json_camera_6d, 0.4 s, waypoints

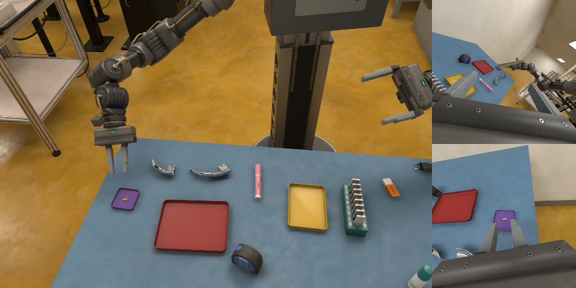R -282 73 958, 11 99 -6, -99 11 1, 28. L 394 -111 809, -96 26 -5, -26 -91 32, 110. Camera 802, -8 -69 -72
{"right": {"position": [-0.282, 0.073, 0.958], "rotation": [-0.013, -0.058, -0.998, -0.994, 0.109, 0.007], "gripper": 0.028}, "left": {"position": [0.394, -0.111, 0.809], "rotation": [-0.042, -0.317, -0.947, -0.263, -0.911, 0.317], "gripper": 0.110}}

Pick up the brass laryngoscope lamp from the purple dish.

{"right": {"position": [-0.267, 0.154, 0.967], "rotation": [0.012, -0.065, -0.998, -0.991, 0.135, -0.020], "gripper": 0.028}, "left": {"position": [0.394, -0.111, 0.809], "rotation": [-0.041, -0.318, -0.947, -0.262, -0.911, 0.318], "gripper": 0.110}}
